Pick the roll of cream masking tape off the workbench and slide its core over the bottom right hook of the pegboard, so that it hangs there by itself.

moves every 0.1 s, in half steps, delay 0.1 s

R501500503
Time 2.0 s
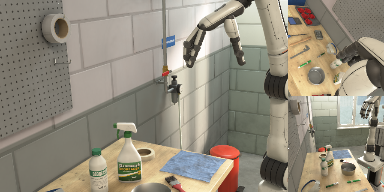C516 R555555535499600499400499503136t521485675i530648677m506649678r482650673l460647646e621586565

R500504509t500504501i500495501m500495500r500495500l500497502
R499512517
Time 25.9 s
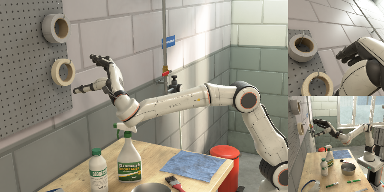C516 R441575597414501551538436566136t521486676i530648677m505647678r482648673l461646647e586595563

done
